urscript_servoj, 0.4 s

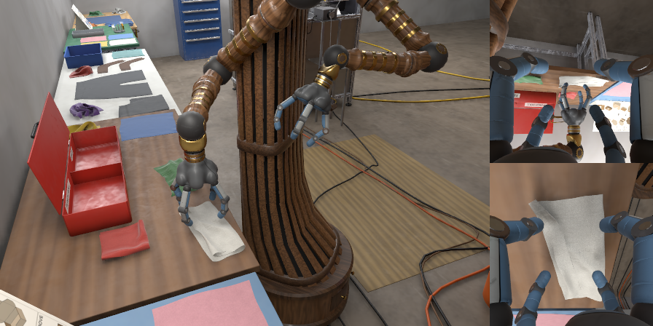R joints 15 -52 63 120 44 -89 -68, -113 -579 903, 0 0 -100, 100 3 0, 118, tips 0 -69 179, 69 0 179, 0 69 179, -69 0 179. L joints -1 54 -111 132 40 -67 -28, 70 -251 1050, -30 -49 -82, 91 13 -40, 100, tips 0 60 179, 60 0 179, 0 -60 179, -60 0 179. Torso joints 532. Base. Camera 443 -1317 1599, -41 76 -51, 89 45 -3
servoj([0.2648, -0.9032, 1.0974, 2.0888, 0.7746, -1.5616, -1.1792]) # right
rq_move(101) # right
set_thumb([0.000, -0.069, 0.179]) # right
set_index([0.069, 0.000, 0.179]) # right
set_middle([0.000, 0.069, 0.179]) # right
set_ring([-0.069, 0.000, 0.179]) # right
servoj([-0.0228, 0.9373, -1.9416, 2.3090, 0.6979, -1.1661, -0.4929]) # left
rq_move(125) # left
set_thumb([0.000, 0.060, 0.179]) # left
set_index([0.060, 0.000, 0.179]) # left
set_middle([0.000, -0.060, 0.179]) # left
set_ring([-0.060, 0.000, 0.179]) # left
set_torso([0.532])
set_base([0.000, 0.000, 0.0000])

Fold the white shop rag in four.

servoj([0.2613, -0.9445, 1.1695, 2.0948, 0.8424, -1.5871, -1.1840]) # right
rq_move(130) # right
set_thumb([0.000, -0.058, 0.178]) # right
set_index([0.057, 0.000, 0.178]) # right
set_middle([0.000, 0.057, 0.178]) # right
set_ring([-0.057, 0.000, 0.178]) # right
rq_move(124) # left
set_base([0.000, 0.000, 0.0001])
